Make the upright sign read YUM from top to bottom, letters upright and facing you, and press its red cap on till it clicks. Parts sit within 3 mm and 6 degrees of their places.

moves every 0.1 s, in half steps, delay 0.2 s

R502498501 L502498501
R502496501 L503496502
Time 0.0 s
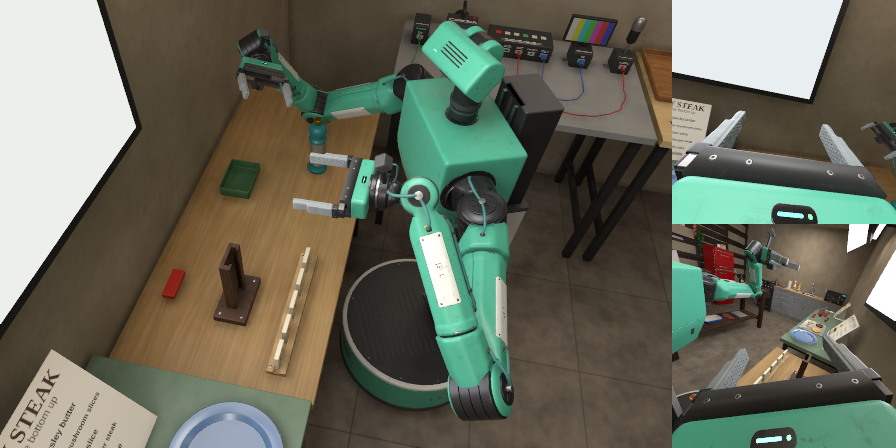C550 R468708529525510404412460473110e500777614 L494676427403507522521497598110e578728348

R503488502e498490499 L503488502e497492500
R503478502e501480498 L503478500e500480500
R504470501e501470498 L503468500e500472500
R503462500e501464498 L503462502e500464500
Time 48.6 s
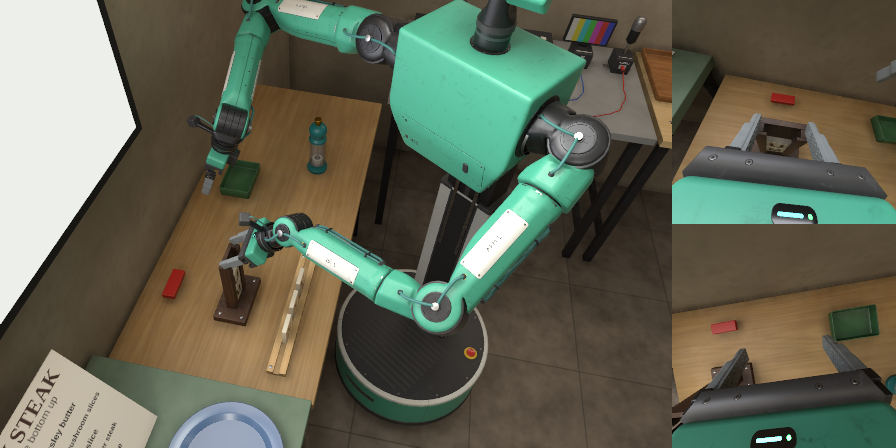C550 R429757507466594506517500599110e463681592 L447764447424563514518500598066e565720385

L578508487500500500500
L585528484e565530474
L581546486498500499500e566534483
L575556487e563532487
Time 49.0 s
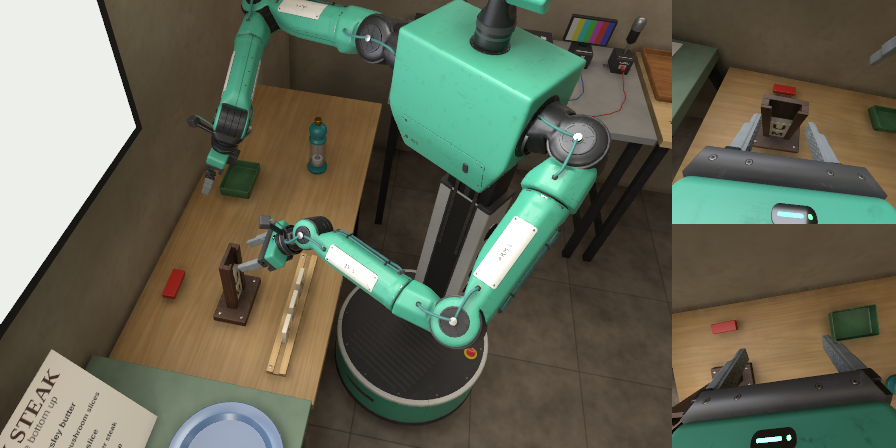C550 R429757507466594506517500599110e463681592 L462766444424564514518500598066e576724378

L574560489501500498500e566532490
L574560486501500498500e567530491
L575560484e567526491
L575560487e568524494
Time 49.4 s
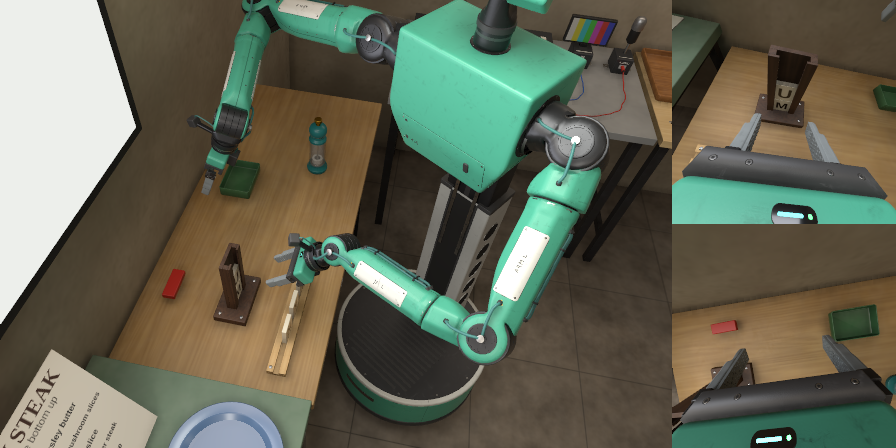C550 R429757507466594506517500599110e463681592 L478778441425565514518500598066e591731376

L574562486498500499500e567524498
L557560491e554522506
L532556494e530518513
L514546498501502498500e510514513
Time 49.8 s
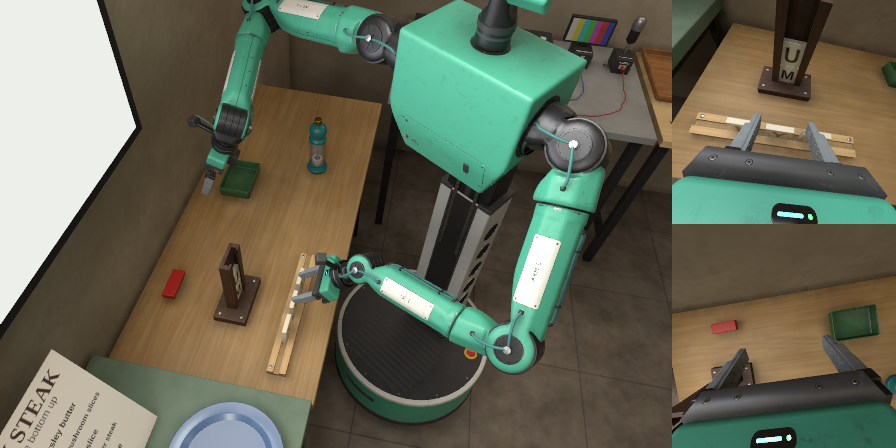C550 R429757507466594506517500599110e463681592 L493792438425565514518500598066e605736375

L506530499e501508508
L503512500500500500500
L502502501
hold
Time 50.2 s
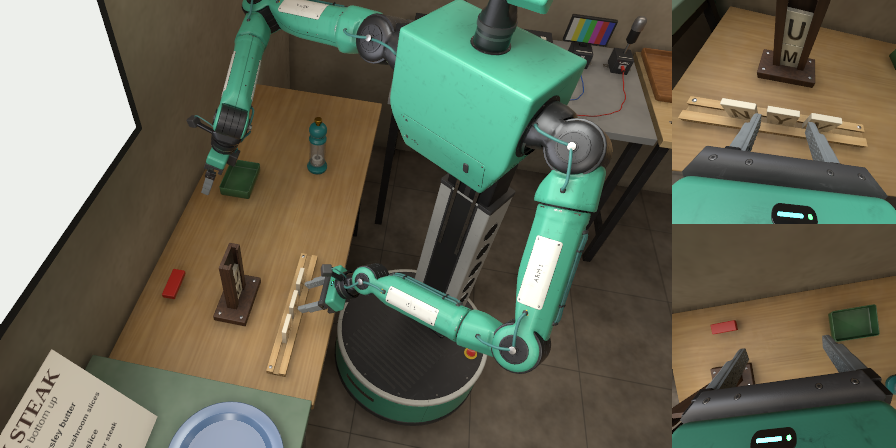C550 R429757507466594506517500599110e463681592 L494799438426566514519500598066e607739377

hold
hold
hold
L484512501
L466526505
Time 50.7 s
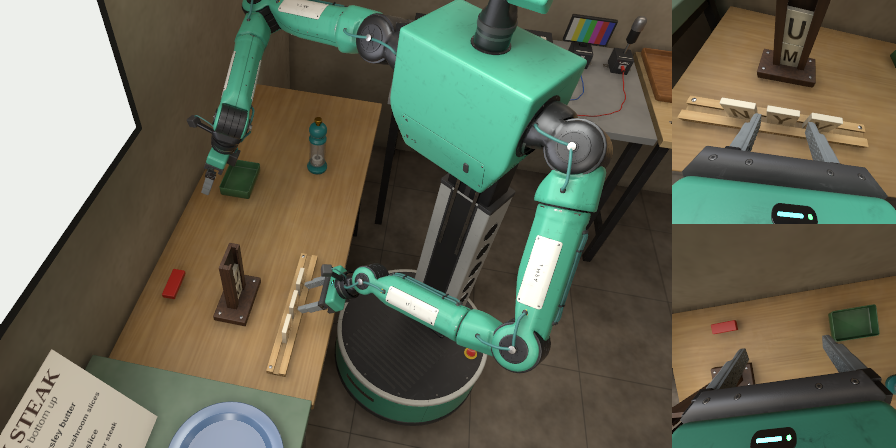C550 R429757507466594506517500599110e463681592 L494799438426566514519500598066e607739378

L462530506
L471526505
L486514502
hold
